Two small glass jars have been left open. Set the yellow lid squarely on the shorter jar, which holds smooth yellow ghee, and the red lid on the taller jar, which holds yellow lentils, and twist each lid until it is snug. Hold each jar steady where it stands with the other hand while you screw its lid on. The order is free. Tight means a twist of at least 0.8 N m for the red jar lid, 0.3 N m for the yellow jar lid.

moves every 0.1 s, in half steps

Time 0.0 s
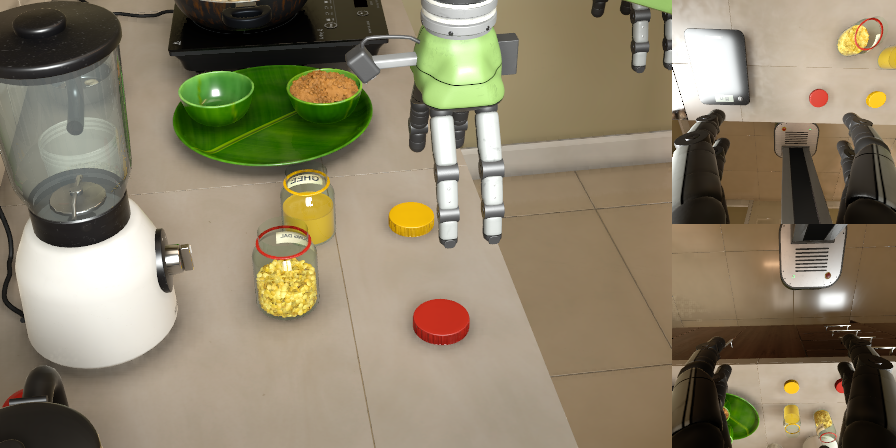C536 R586635534500600500510500401126t518426647i518574647m482574647r482426647e657600540 L523625441500600500490500599126t518574647i518426647m482426647r482574647e599578441

R503500499 L503498499t500499500i500501500m500501500r500499500
R490502497503492504500t500506500i500494500m500494500r500506500 L496500500497498505500t500494500i500506500m500506500r500494500
R473504492510480507500t500512500i500489500m500489500r500511500 L487500500492498511500t500488500i500512500m500512500r500488500
R460508485514472512500t500511500i500489500m500489500r500511500 L479502500487496516500t500489500i500511500m500511500r500489500
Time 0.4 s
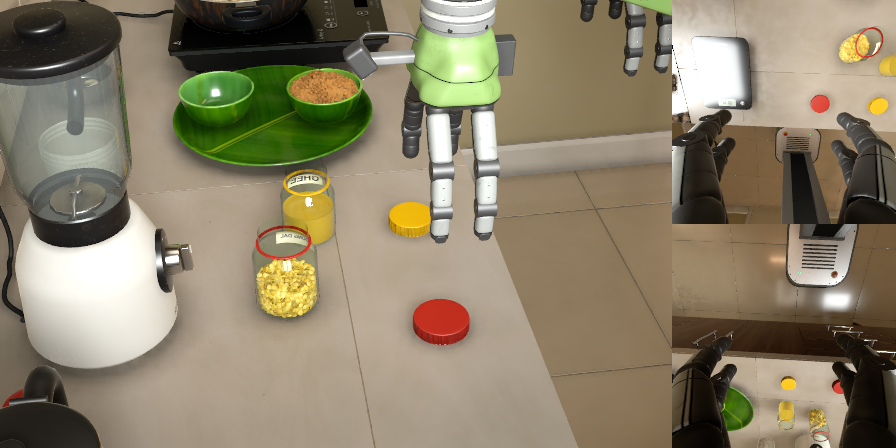C536 R583636533498600503517504402119t518433647i518567647m482567647r482433647e655602540 L521625441496600497489502599118t518567647i518433647m482433647r482567647e599579442

R453508481517470514500t500509499i500490499m500490499r500510499 L474502502483496518500t500491500i500511500m500511500r500489500
R449508481518468517500t500506500i500490500m500490500r500510500 L470504500485494519500t500494500i500510500m500510500r500490500
R445506479518468517500t500505500i500496500m500496500r500504500 L470502500486494522500t500495500i500504500m500504500r500496500
R443508476520468518500t500505500i500496500m500496500r500504500 L470502502485494524500t500495500i500504500m500504500r500496500
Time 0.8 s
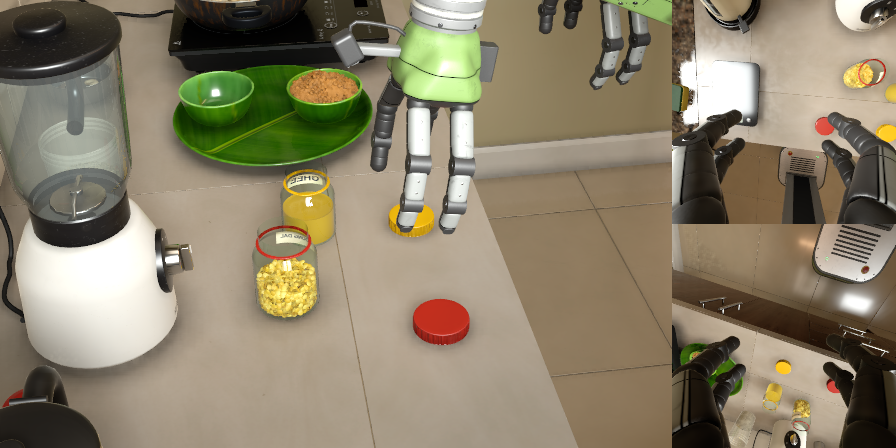C536 R571638530485598515538519410097t518443647i518556647m482556647r482444647e648607539 L514626441483598486484511598096t518557647i518445647m482445647r482555647e600584445

R439508474523466521500t500499501i500492501m500492501r500508501 L468500501486496526500t500501500i500507500m500507500r500493500
R436508472523466524500t500510501i500475499m500475499r500525499 L466502500487496527500t500490501i500524499m500524499r500476499
R435508469523466524500t500501500i500500499m500500499r500500499 L464502499487494527500t500499500i500500499m500500499r500500499
R434508467525466525500t500508500i500495500m500495500r500505500 L462500502487494529500t500499500i500493500m500493500r500507500
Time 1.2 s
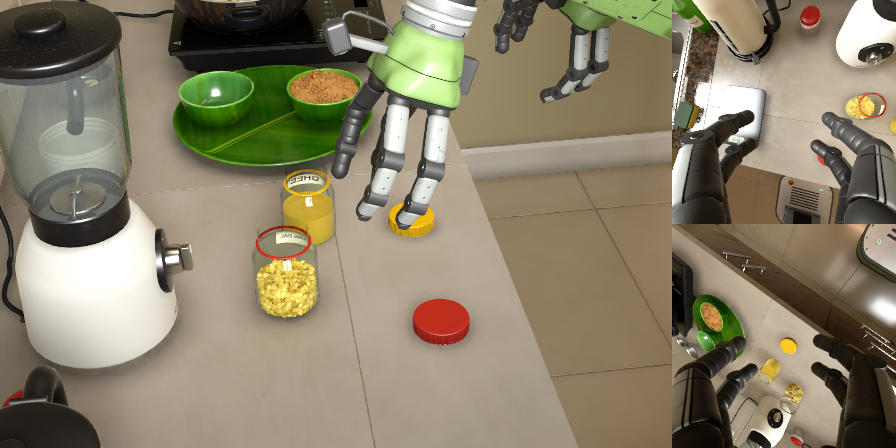C536 R556640524466591525555541427075t518450648i518541647m482541647r482459647e642613537 L506626441466591476477517596075t518550648i518459647m482459647r482541647e601590448

R432508466529464527500t500497499i500512500m500512500r500488500 L462500502487496532500t500503499i500488500m500488500r500512500
R431508463529464530500t500498499 L462498502488496535500
R431508460531462531500 L462498502490496535500
R432506458533462532500 L462496502491498538500
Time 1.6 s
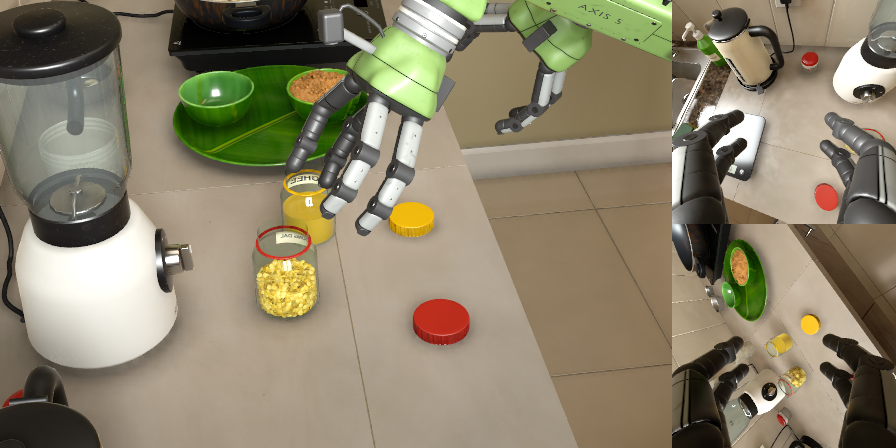C536 R540642516443575532560565455088t518447647i518552647m482552647r482448647e639618534 L496626441447578467469518593090t518553647i518447647m482447647r482553647e604597450

R433504459532462533500 L464494503490500540500
R436504459534460534500 L466492504490502540500
R440502456537458536500 L467490502492504541500
R442502455537458536500 L470488502493506542500
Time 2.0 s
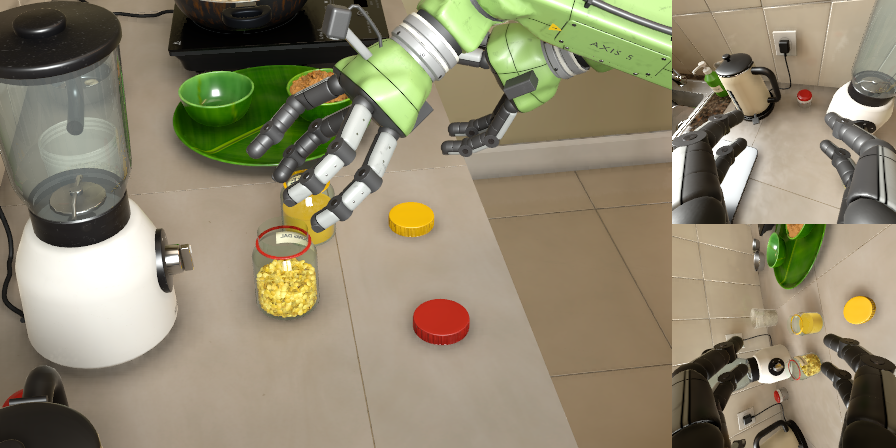C536 R523642506416547528548588496089t518447646i518553647m482553647r482447647e638623532 L487624442425555464465514593090t518553647i518447647m482447647r482553647e608605451

R448500454537456536500 L471486503492508544500
R454498455540454535500 L476484503492510544500
R458496457541452534500 L481484501495512543500
R462494457542450532500 L484480500495516543500
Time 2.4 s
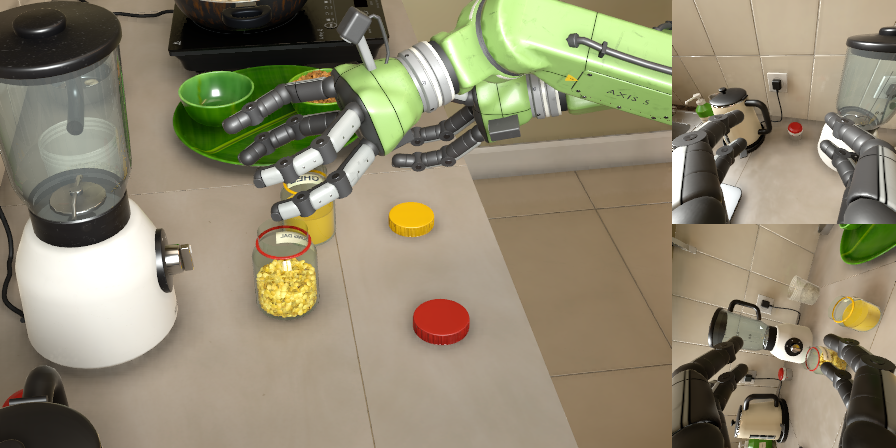C536 R511640495402520507521591535090t518447646i518553647m482553647r482447647e638626532 L481619443409527468469507595090t518553647i518447647m482447647r482553647e613612450

R469494456542448527500 L488478501494518540500
R475494457544448524500 L495480502493522537500
R482496458544448519500 L497480501494524533500
R489498462543452514500 L501482503494524528500
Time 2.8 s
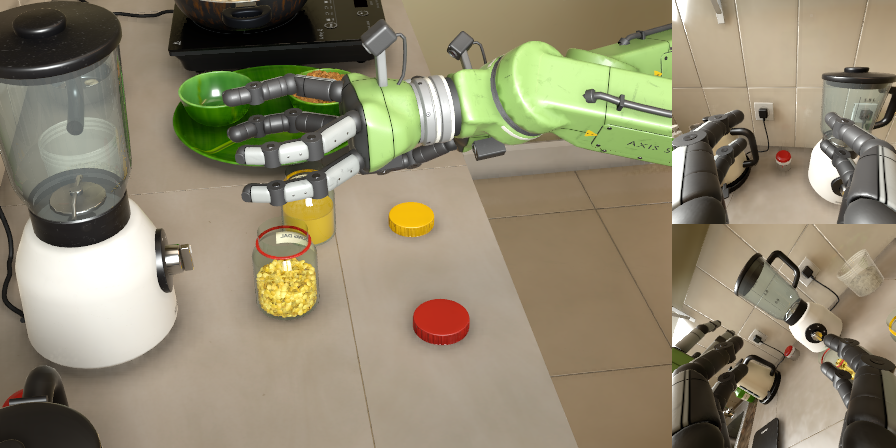C536 R506639485404508475489575565090t518447646i518553647m482553647r482447647e636626533 L479615444402502483483505598090t518553647i518447647m482447647r482553647e617618446

R496494470540458510500 L504482502495522522500
R501492478536462508500 L505486503495522518500
R505494478541458504500 L507488504496524516500
R512496474547454501500e458396498 L509490505494526515500e501502489
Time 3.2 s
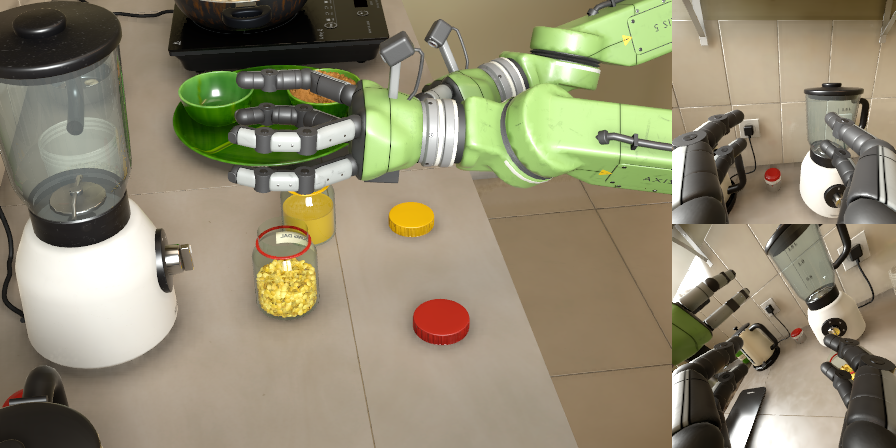C536 R506638478414515450464552577090t518447646i518553647m482553647r482447647e630607533 L479612445401489500499506600090t518553647i518447647m482447647r482553647e619620443

R518496476549454497500 L511492506494528511500
R521498477551456494500 L510498510494530506500
R525494479551458489500 L511510513496530498500
R527494483550462484500 L510522515498528487500
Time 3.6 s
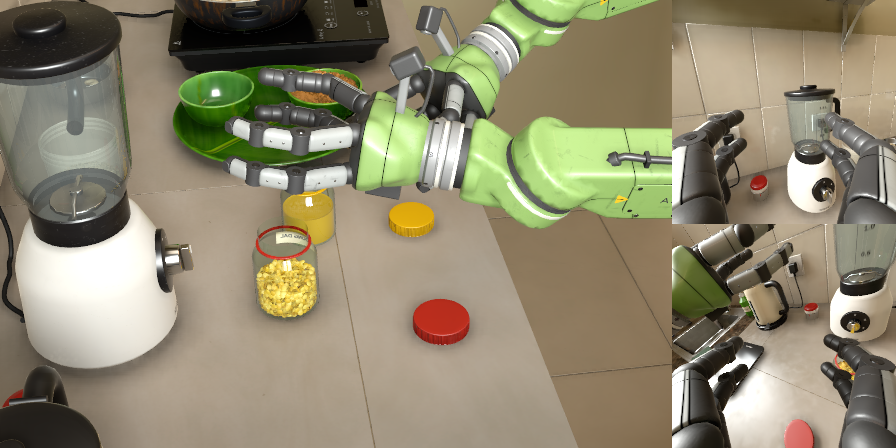C536 R510638472432536436443529577090t518447646i518553647m482553647r482447647e624593532 L481612448403487519518510598090t518553647i518447647m482447647r482553647e619617439

R528492490548468483500 L513532518499526481500
R532486492547472485500e481496490 L515532519501526482500
R533480493544474485500 L516528518502526480500
R535478494542478486500e479492484 L516524518502524480500
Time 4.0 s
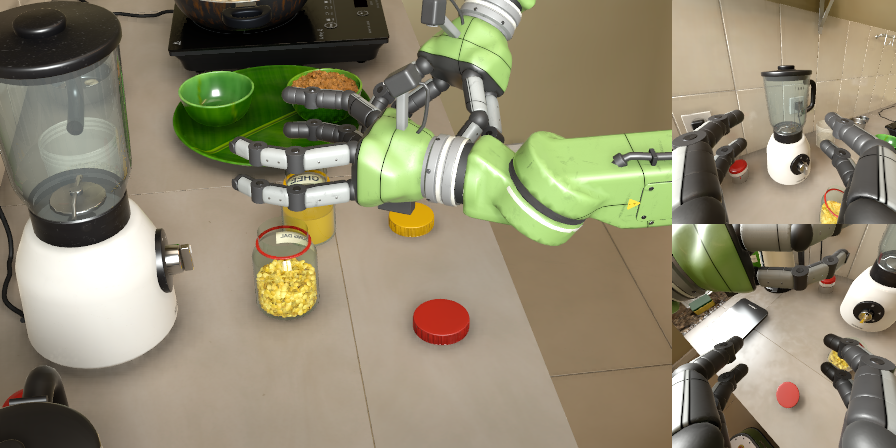C536 R518636470453566442428509569090t518447646i518553647m482553647r482447647e621591531 L484620453408502539539505592090t518553647i518447647m482447647r482553647e618610437

R534474496538480489500e480498482 L516520516502522480500
R533476498535482490500e481498481 L517518514501520482500
R521480500523490495500e484494487 L513508509501512489500
L507504504500506496500
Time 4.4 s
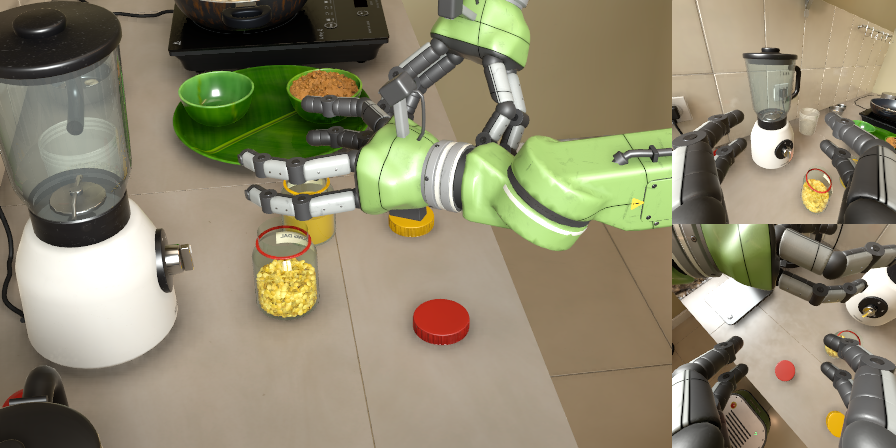C536 R523633469462579453422500562090t518447646i518553647m482553647r482447647e619590527 L487624456414510549549500587090t518553647i518447647m482447647r482553647e617607435

R504498502
hold
hold
hold
R504498500 L504496502
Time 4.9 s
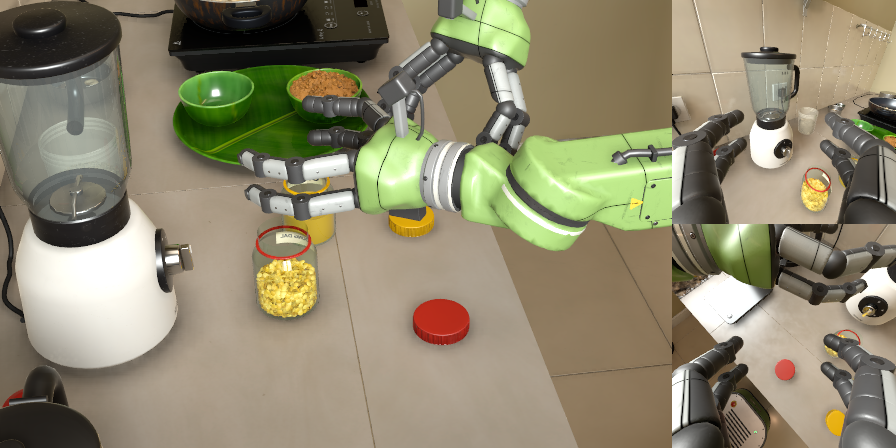C536 R523633469462580453422500562090t518447646i518553647m482553647r482447647e619590527 L487624456414511550550500587090t518553647i518447647m482447647r482553647e617606435

L505494503
R504498500500498500500
R504498502
hold
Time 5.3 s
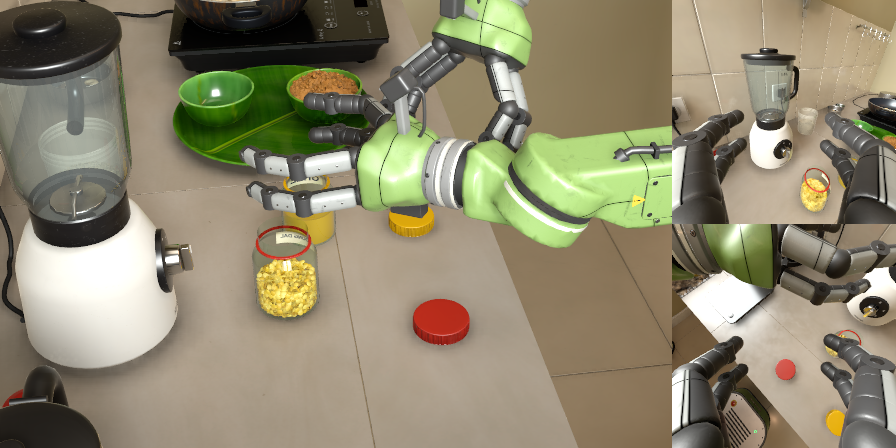C536 R523632469463580453421500562090t518447646i518553647m482553647r482447647e619590527 L487624456414511550550500587090t518553647i518447647m482447647r482553647e617606435

hold
R502500501 L502500501
R502508501e496508498 L502508501e497508501
R502518501e496520498 L502518501e497520501
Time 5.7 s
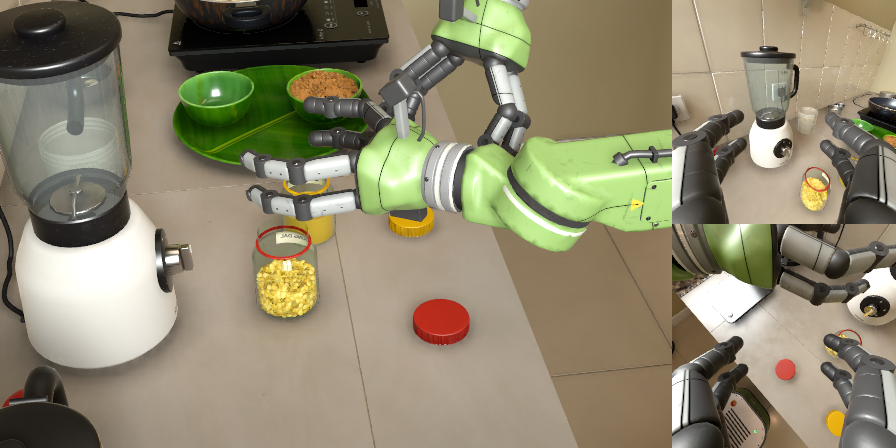C536 R523634469463580453421500562090t518447646i518553647m482553647r482447647e619591527 L487625456414511550550500587090t518553647i518447647m482447647r482553647e617607435

R504530502e496532498 L502528501e497532501
R502538501e498540499 L502536501e497540501
R502548501e496546498 L502548501e497544501
R502552501e498548499 L502552501e497548501
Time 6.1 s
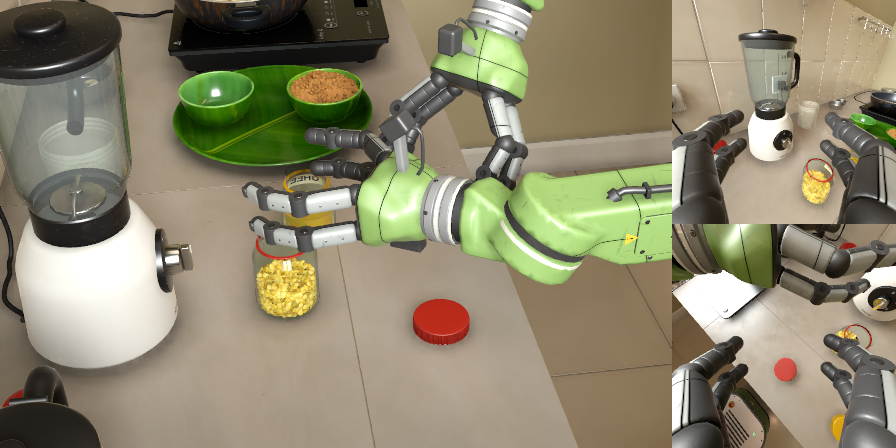C536 R523644469463580453421500562090t518447646i518553647m482553647r482447647e619599527 L487635456414511550550500587090t518553647i518447647m482447647r482553647e617615435

R504550502e498548499 L502550501e497548501
R504546500e498546499 L504546500e498546499
R503542499e496544498 L504544500e498544499
R502542501e496544498 L502540501e497542501
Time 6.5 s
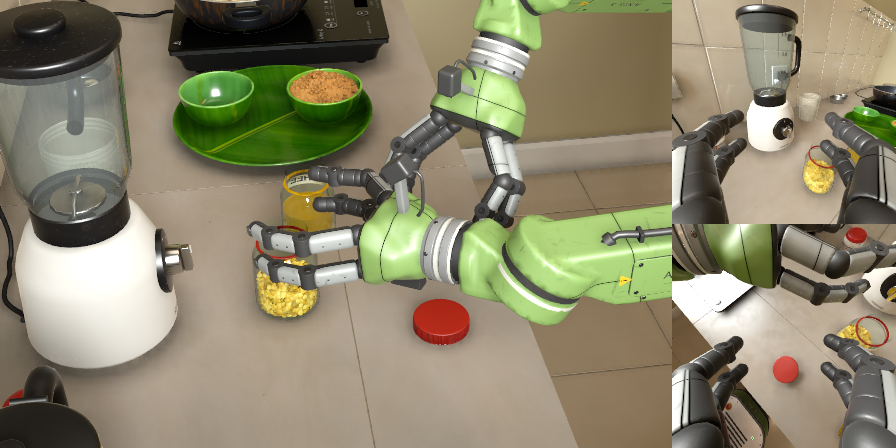C536 R523654469463580453421500562090t518447646i518553647m482553647r482447647e619609527 L487645456414511550550500587090t518553647i518447647m482447647r482553647e617625435

R502542501e496544498 L502540501e497542501
R502542501e496544498 L502542501e497544501
R502542501e496544498 L502542501e497544501
R502540501e496544498 L502540501e497542501
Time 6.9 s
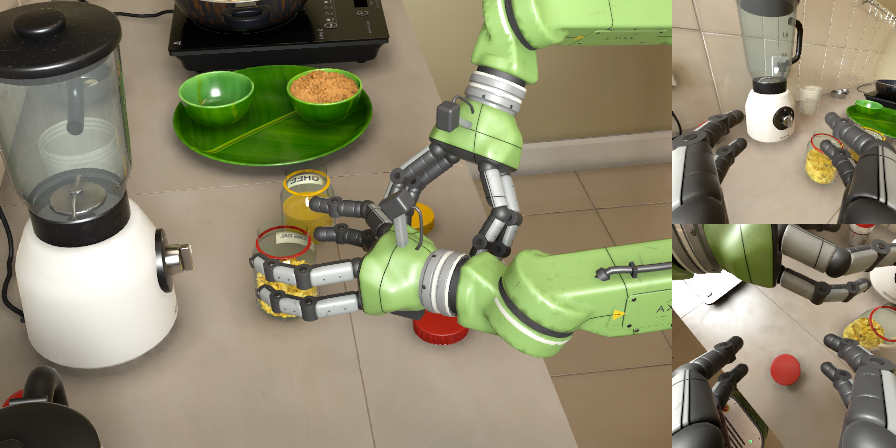C536 R523663469463580453421500562090t518447646i518553647m482553647r482447647e619618527 L487654456414511550550500587090t518553647i518447647m482447647r482553647e617635435

R504540502e498542499 L504540502e497542501
R504538502e498540499 L504540502e500542500
R502540501e496542498 L502540501e497542501
R502542501e496544498 L502542501e497542501
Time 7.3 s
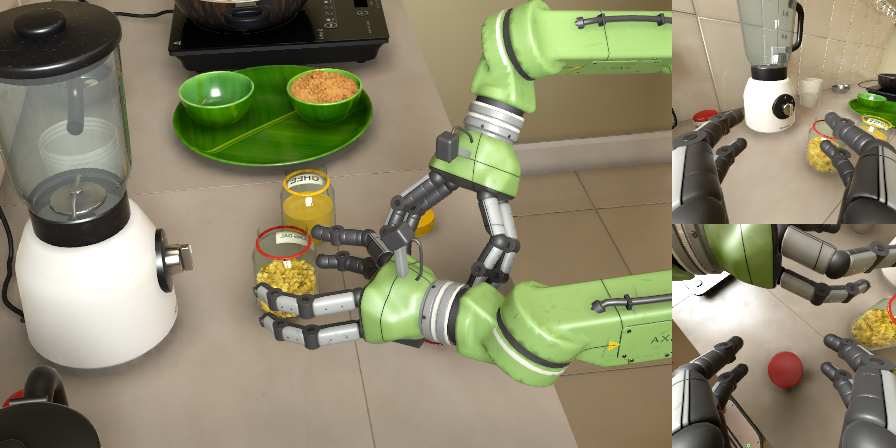C536 R523672469463580453421500562090t518447646i518553647m482553647r482447647e619628527 L487664456414511550550500587090t518553647i518447647m482447647r482553647e617644435

R502542501e496544498 L502542501e498542499
R502540501e496542498 L502540501e498542499
R502536501e496540498 L503536499e498540499
R502528501e496536498 L503526499e500536500
